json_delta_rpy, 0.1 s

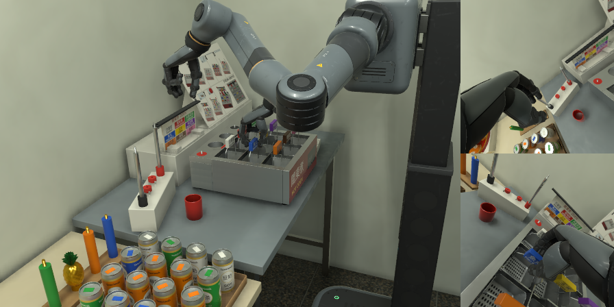R 420 27 180, 2 -3 -100, 100 6 1, 27, tips 16 25 124, 25 68 125, 6 69 125, -13 40 66. L 507 289 420, 0 0 -100, -100 3 0, 28, tips 17 -25 124, 25 -69 124, 6 -69 125, -13 -40 66. Base. Camera -81 1285 741, 39 -83 -40, -91 -40 -5

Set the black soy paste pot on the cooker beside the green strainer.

{"right": {"position": {"x": 0.9, "y": -1.8, "z": 8.4}, "grip": 0.31, "thumb": {"thumb_x": 0.5, "thumb_y": -3.2, "thumb_z": 0.0}, "index": {"index_x": -0.6, "index_y": 2.2, "index_z": 0.0}, "middle": {"middle_x": 0.0, "middle_y": 2.7, "middle_z": 0.0}}, "left": {"grip": 0.28}}
